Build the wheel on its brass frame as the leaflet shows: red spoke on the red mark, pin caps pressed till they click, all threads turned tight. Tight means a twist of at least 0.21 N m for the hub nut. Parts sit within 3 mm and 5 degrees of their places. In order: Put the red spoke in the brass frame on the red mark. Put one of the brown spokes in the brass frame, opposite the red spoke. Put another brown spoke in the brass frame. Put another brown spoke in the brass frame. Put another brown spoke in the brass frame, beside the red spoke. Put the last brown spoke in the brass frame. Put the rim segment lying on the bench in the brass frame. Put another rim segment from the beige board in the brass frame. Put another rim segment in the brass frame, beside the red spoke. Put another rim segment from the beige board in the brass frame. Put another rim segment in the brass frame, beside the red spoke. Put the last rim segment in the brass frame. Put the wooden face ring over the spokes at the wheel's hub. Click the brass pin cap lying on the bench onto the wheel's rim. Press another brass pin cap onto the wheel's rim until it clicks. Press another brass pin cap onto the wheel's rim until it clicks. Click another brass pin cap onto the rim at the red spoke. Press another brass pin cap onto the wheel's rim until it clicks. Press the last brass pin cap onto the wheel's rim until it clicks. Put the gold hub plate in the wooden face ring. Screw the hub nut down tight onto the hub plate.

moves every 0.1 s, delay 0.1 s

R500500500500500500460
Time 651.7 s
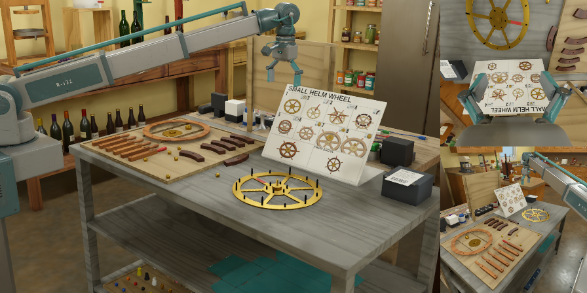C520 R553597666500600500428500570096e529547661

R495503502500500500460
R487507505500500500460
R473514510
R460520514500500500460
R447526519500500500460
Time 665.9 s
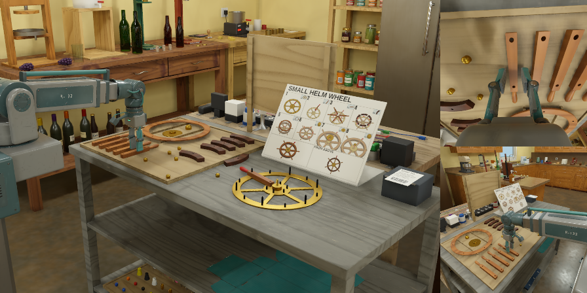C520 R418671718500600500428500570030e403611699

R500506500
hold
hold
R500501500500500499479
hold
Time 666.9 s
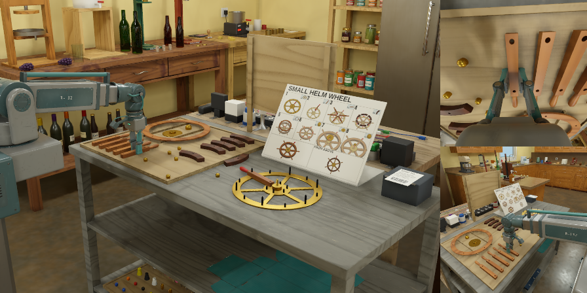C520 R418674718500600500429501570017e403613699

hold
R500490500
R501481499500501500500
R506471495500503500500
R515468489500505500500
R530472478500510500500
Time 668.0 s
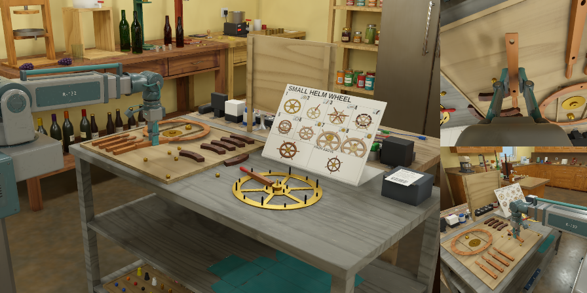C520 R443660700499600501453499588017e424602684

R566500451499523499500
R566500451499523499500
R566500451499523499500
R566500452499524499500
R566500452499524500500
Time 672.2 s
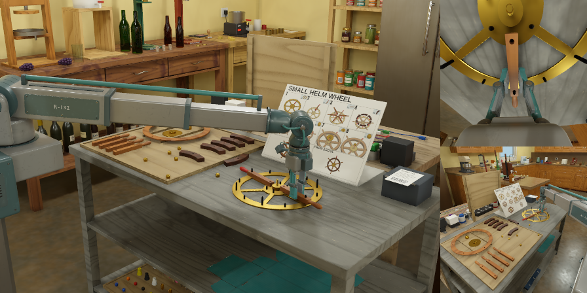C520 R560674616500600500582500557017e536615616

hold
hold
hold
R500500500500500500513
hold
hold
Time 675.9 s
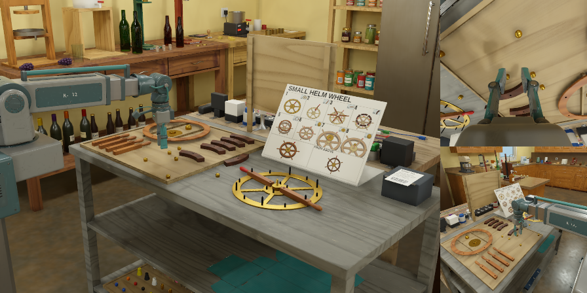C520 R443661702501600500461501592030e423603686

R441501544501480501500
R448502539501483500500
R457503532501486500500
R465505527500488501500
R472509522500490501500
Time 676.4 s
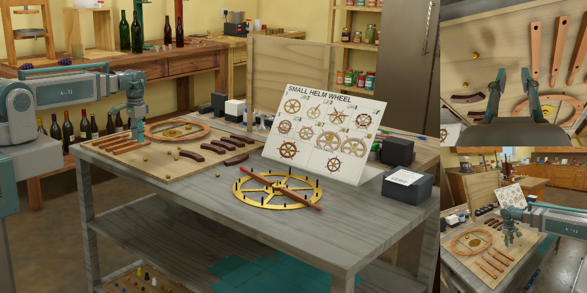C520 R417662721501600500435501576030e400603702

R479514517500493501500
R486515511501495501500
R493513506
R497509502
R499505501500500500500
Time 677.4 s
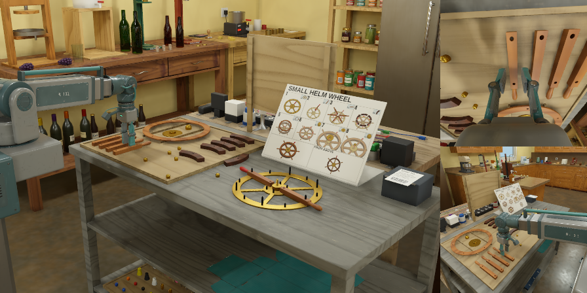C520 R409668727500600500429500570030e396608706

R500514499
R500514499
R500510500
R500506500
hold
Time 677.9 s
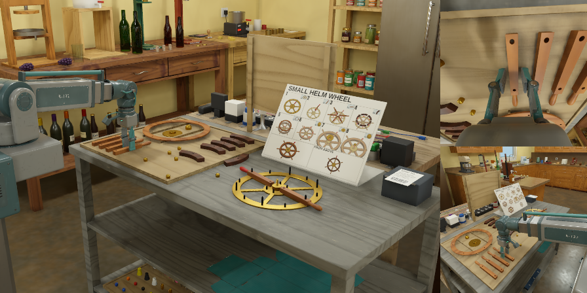C520 R409673727500600500429500570030e396612706

R500501500
R500501500500500500478
hold
hold
hold
hold
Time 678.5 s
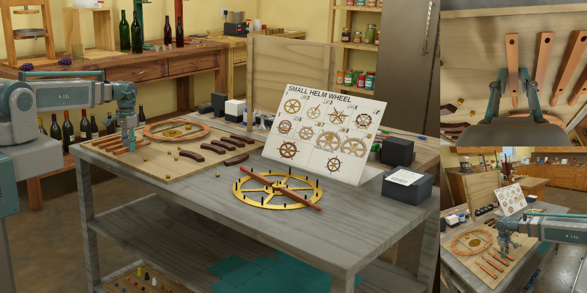C520 R409674727500600500429500570023e396613706

hold
hold
hold
R500490500
R501479499
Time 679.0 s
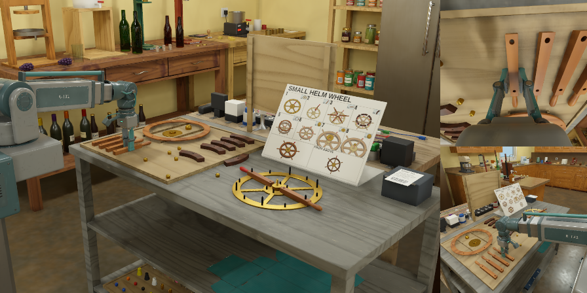C520 R409674727500600500429500570017e396613706

R508470495500501500500
R518467490500503500500
R536472480500505500500
R552480471500507500500
R564489463500508500500
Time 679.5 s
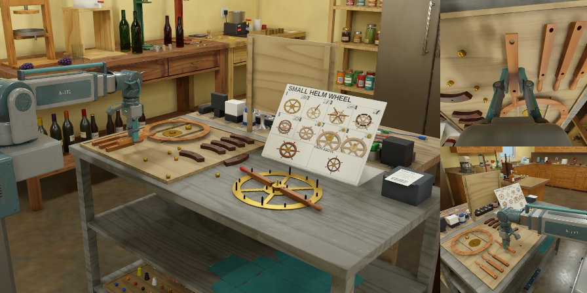C520 R420661721500600500432500573017e405603701

R570495460500509500500
R573498459499509499500
R574500458499509499500
R574500458499510499500
R574500458500510499500
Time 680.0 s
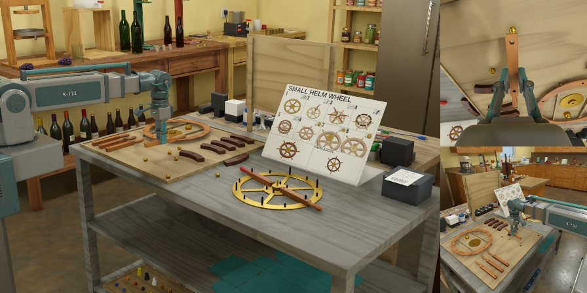C520 R451660704499600500443499582017e431602688

R574500458500510499500
R574500457499509499500
R574500457499509499500
R574500458499509500500
R574500458500510500500
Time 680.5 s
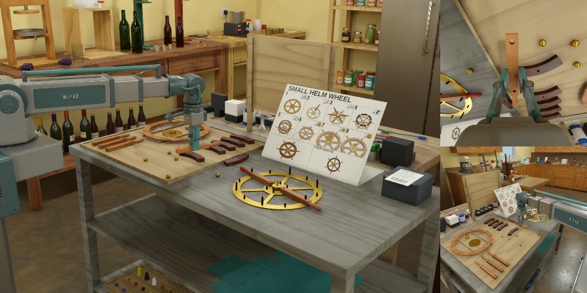C520 R479660688500600500454500589017e454602678

R574500458500510500500
R574500458499509499500
R574500458499509499500
R574500458499509499500
R574500458500510499500
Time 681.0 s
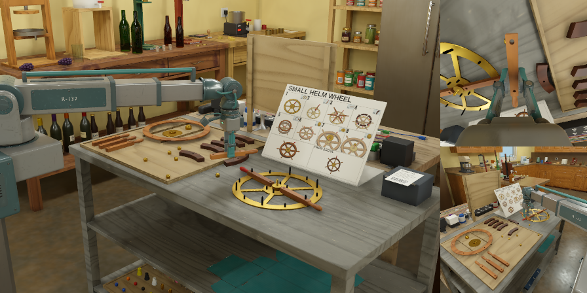C520 R515659668500600500468500595017e491602661

R574499458500510499500
R573499459500510500500
R573499459500509500500
R572500459499509500500
R566501462499508499500
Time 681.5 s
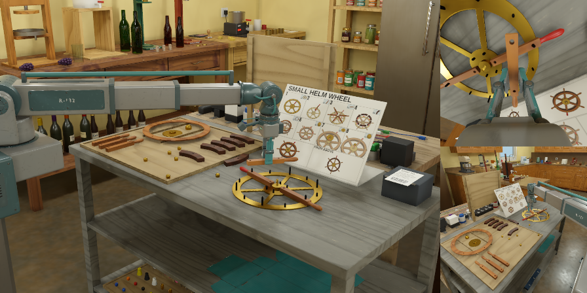C520 R543659653499600501480499598017e516602649

R557502467500507499500
R547503473500506499500
R538505478500505500500
R530509483500504500500
R523513487500503500500
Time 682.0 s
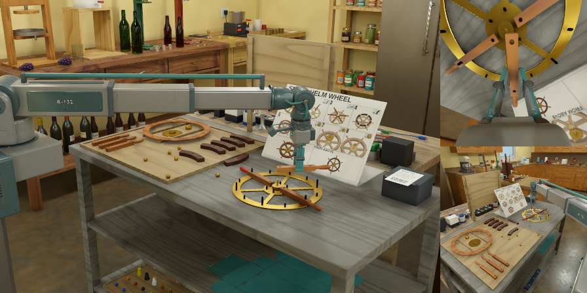C520 R566661640500600500490500600017e540603638

R514513493
R506510496
R501506499
hold
R500501500
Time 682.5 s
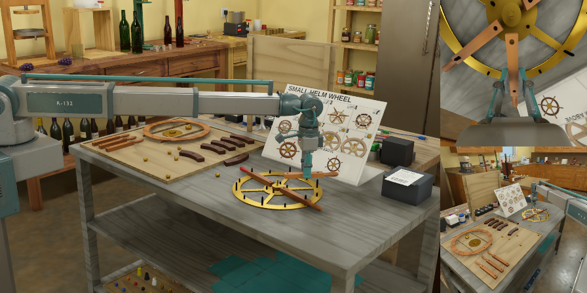C520 R570665637500600500492500600017e546607635

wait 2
R500501500
R500503500
R500506500
R500509500
R500511500
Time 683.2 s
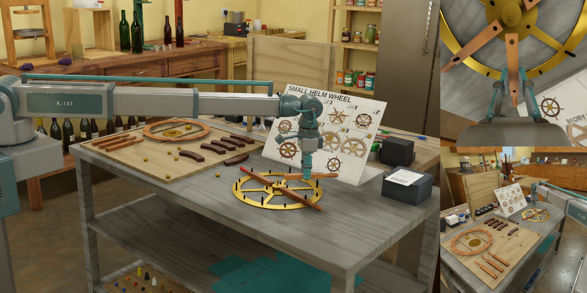C520 R570666637500600500492500600017e546608635

R500512500
R500512500
R500511500
R500511500
R500510500
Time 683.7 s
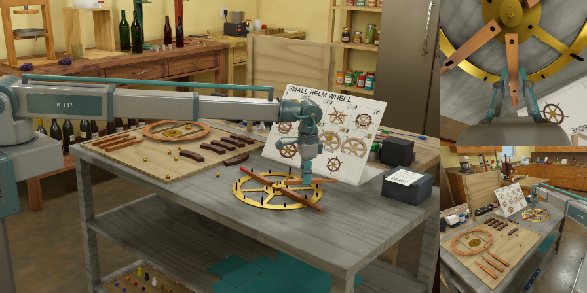C520 R570671637500600500492500600017e546613635

R500509500
R500507500
hold
hold
hold
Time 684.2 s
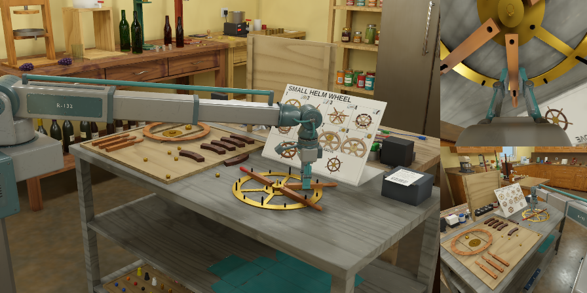C520 R570675637500600500492500600017e546615635

R500500500500500500513
hold
hold
hold
R500499500
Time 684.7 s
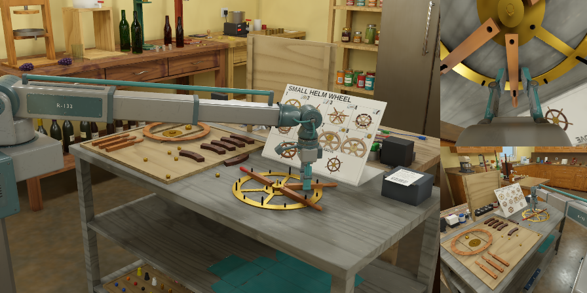C520 R570675637500600500492500600030e546615635

R500491500
R499482501
R495472503
R488468507500499500500
R474471515500497500500
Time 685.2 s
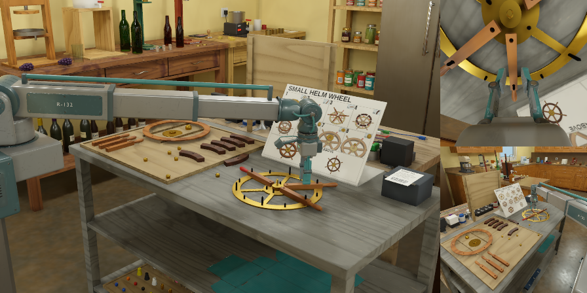C520 R569667638500600500492500600030e544608636

R459479524500495500500
R445488533500493500500
R436494538500492500500
R432499540500492500500
R431500541500492500500
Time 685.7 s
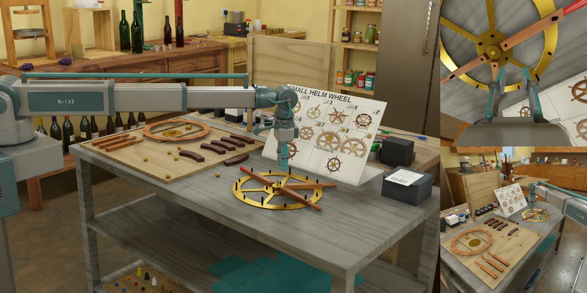C520 R549661650500600500483500599030e527603644

R431500541500492500500
R431500541500491500500
R431500541500491501500
R431500541500491501500
R431500540500492501500
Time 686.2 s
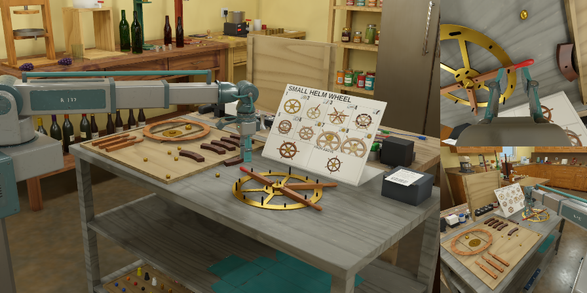C520 R519661667500600500471500596030e498603659

R431500540500492500500
R431500540501492500500
R431500540501492500500
R431500540500492501500
R431500541500491501500
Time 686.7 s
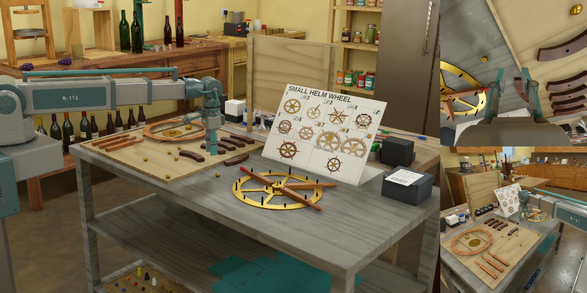C520 R489661684501600500460500591030e469603673

R431500541500491501500
R431500541501491500500
R431500540501492500500
R431500540501492501500
R432500541500492501500
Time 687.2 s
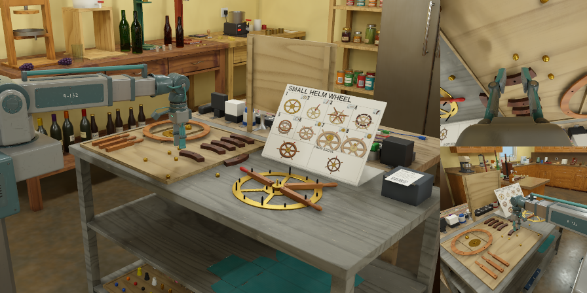C520 R459661702501600500448501585030e441603686

R432500541500492501500
R431500541500491500500
R431500540501491500500
R432500540501492501500
R435500538501492501500
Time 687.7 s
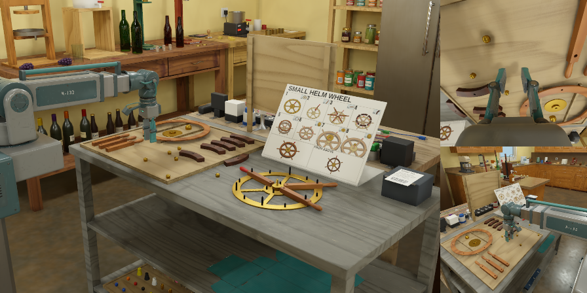C520 R426661721501600500437501577030e410603701

R443501534500493501500
R451503529500494501500
R460505524500495501500
R467507520501496501500
R474511516501497501500
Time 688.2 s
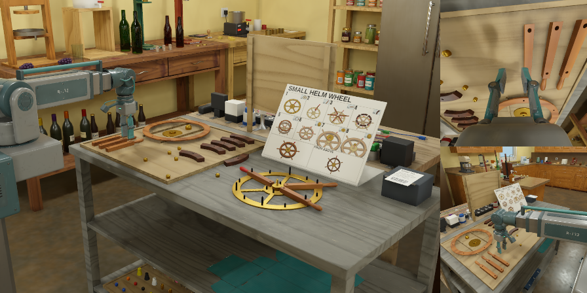C520 R407662732501600500430501572030e395603710

R481514512
R489514507500499500500
R495511503500499500500
hold
R500503500
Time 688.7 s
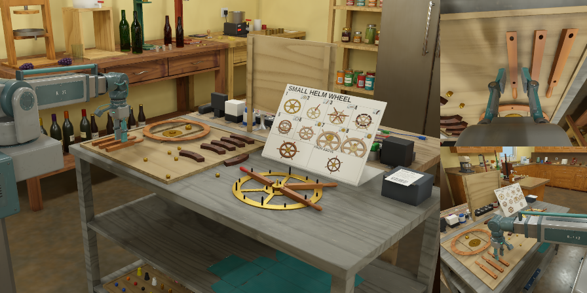C520 R400667736500600500429500570030e389608713

hold
R500501500
hold
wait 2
R500505500
R500511499
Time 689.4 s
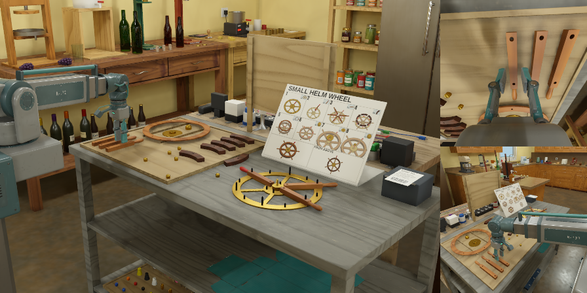C520 R400668736500600500428500570030e389608713

R500514499
R500514499
R500510500
R500506500
hold
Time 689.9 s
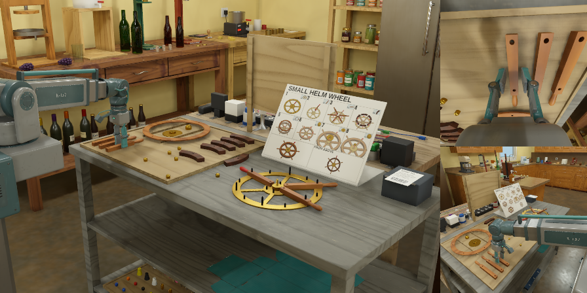C520 R400673735500600500428500570030e389613713

R500501500
R500501500500501500479
hold
R500500500500500500500
hold
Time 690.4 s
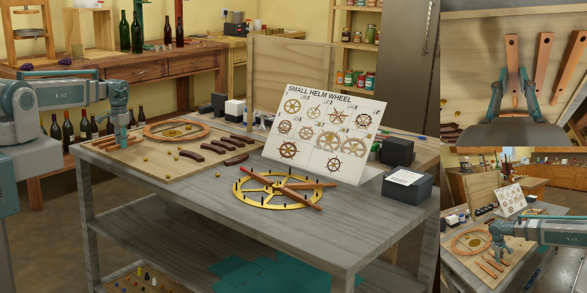C520 R400674735500600500429500570017e389613713

hold
hold
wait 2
R500490500
R502480499500501500500
R507471494500504500500
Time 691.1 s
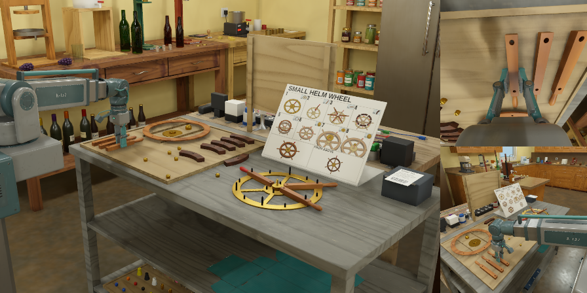C520 R400672735500600500429500570017e389612713

R515468486500509500500
R530472473500518500500
R543479461500526500500
R554488451500532500500
R559495446500535500500
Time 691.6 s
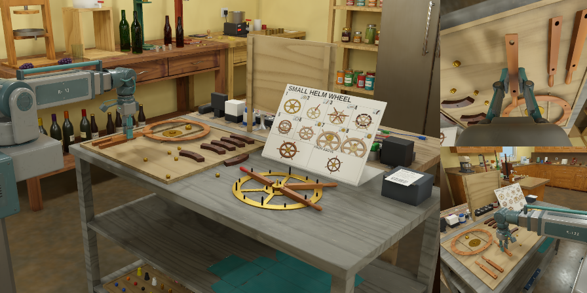C520 R411660726500600500447499585017e396603706

R561499444499537499500
R562500443499537499500
R563500443499537499500
R563500443499537499500
R563500443499537500500
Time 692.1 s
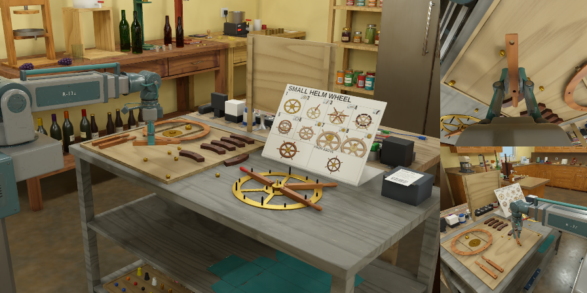C520 R441660700500600501504499600017e422601683

R562500443499538500500
R563500443499538499500
R563500443499538499500
R563500443499537499500
R563500443499537500500
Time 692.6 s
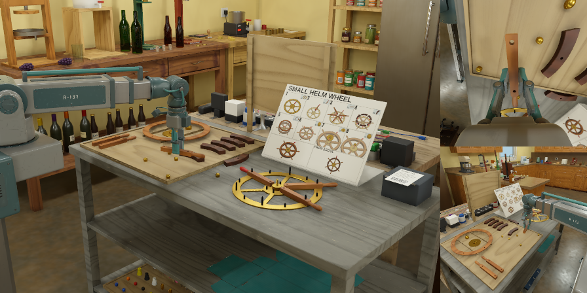C520 R465659678500600500552500586017e440601669

R563500443499537500500
R563500444499537499500
R563500444499537499500
R563499443499537499500
R563499443500537500500
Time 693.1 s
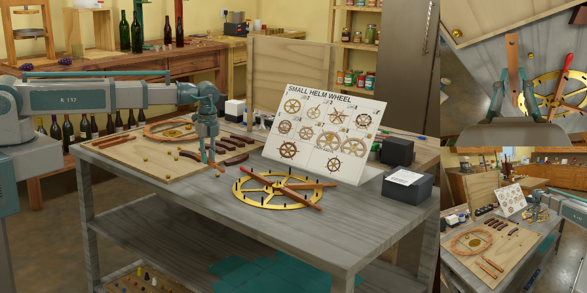C520 R492659654500600500589500546017e465602650

R563500443500537500500
R562500444500537499500
R561500445499537499500
R555501450499533499500
R548502456499529500500
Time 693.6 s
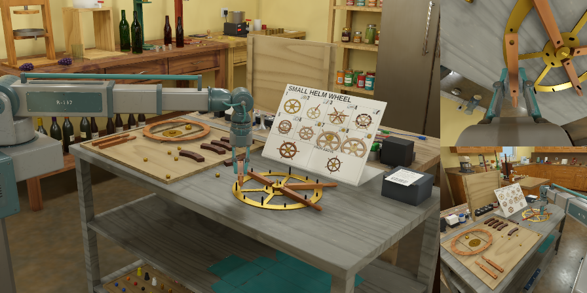C520 R521659628500600500599500487017e496602626

R539503464500523500500
R532505471500519500500
R525509477500515500500
R519513483499512500500
R512513489
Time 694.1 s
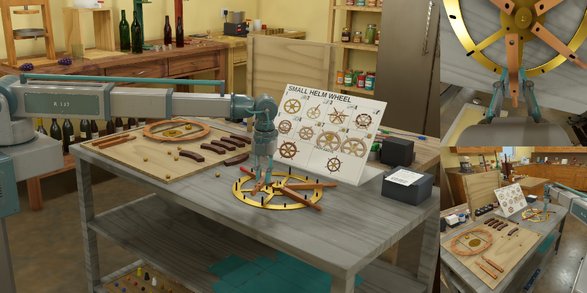C520 R535662615499600500591501460017e511604615

R506510495
R502506499500501499500
R500503500
hold
hold
